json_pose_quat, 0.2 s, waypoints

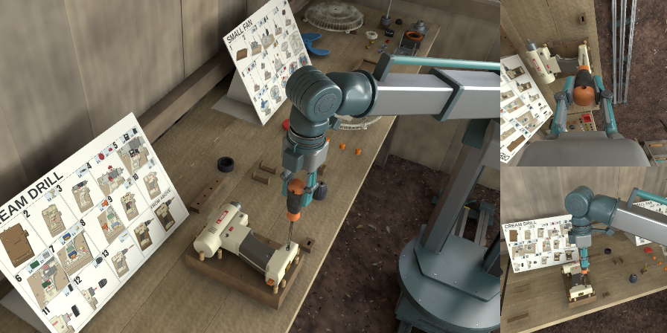R 714 -465 268, 0 0 -100, 17 98 0, 31. Base. Camera 1345 -275 920, -67 -31 -67, -46 89 5
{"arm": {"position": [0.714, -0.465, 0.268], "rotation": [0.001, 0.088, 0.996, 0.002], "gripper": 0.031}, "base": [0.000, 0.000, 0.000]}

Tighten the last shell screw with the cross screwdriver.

{"arm": {"position": [0.715, -0.464, 0.271], "rotation": [0.000, -0.187, 0.982, 0.002], "gripper": 0.022}}
